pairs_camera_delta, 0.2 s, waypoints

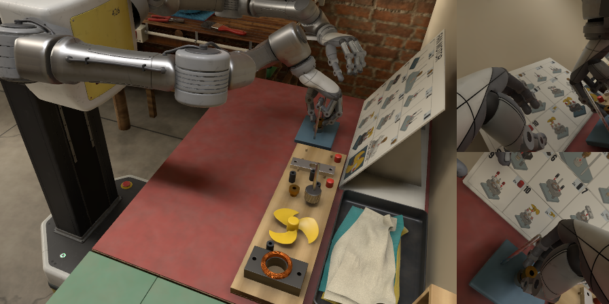R 251 -92 1110, -4 83 56, 95 21 -25, 15, tips 16 34 134, 25 63 136, 7 66 135, -11 47 60. L 339 -227 1171, 18 98 -12, -34 17 93, 39, tips 14 -23 134, 25 -79 136, 7 -79 135, -11 -80 132. Base. Camera 677, 1 -78 -63

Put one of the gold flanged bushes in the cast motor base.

R: position x=+0 y=+2 z=+1 rotation rx=+0.1 ry=-0.6 rz=-0.4 grip=-14 thumb thumb_x=+0 thumb_y=+13 thumb_z=-4 index index_x=-1 index_y=-6 index_z=-2 middle middle_x=+0 middle_y=-6 middle_z=-3 ring ring_x=+0 ring_y=-1 ring_z=+0 | L: position x=+1 y=+0 z=+1 rotation rx=+0.4 ry=-0.3 rz=+0.4 thumb thumb_x=+0 thumb_y=+0 thumb_z=+0 middle middle_x=+0 middle_y=+0 middle_z=+0 | base forward=+0 left=+1 turn_left=+0.0
